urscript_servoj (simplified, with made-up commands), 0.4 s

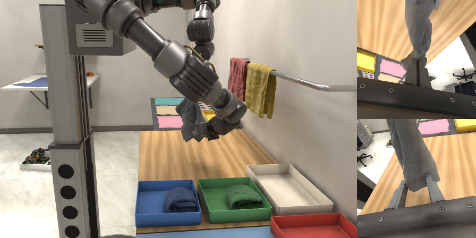R joints 51 24 -92 74 -40 31 21, 407 -13 149, -34 82 -46, 92 39 1, 40. L joints 99 -15 -124 99 -72 19 128, 376 57 283, -15 39 -91, -94 -34 0, 3. Torso joints 941. Base. Camera 300 -1165 537, 1 96 -28, 100 -1 1
right: servoj([0.8980, 0.4177, -1.6039, 1.2913, -0.6945, 0.5420, 0.3644])
right: rq_move(163)
left: servoj([1.7231, -0.2583, -2.1663, 1.7313, -1.2569, 0.3361, 2.2402])
left: rq_move(247)
set_torso([0.941])
set_base([0.000, 0.000, 0.0000])

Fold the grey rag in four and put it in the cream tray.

right: servoj([0.9178, 0.4430, -1.6033, 1.2923, -0.7111, 0.5702, 0.3576])
left: servoj([1.7724, -0.2769, -2.1579, 1.8401, -1.2403, 0.2453, 2.0765])
left: rq_move(255)
set_base([0.000, 0.000, -0.0001])
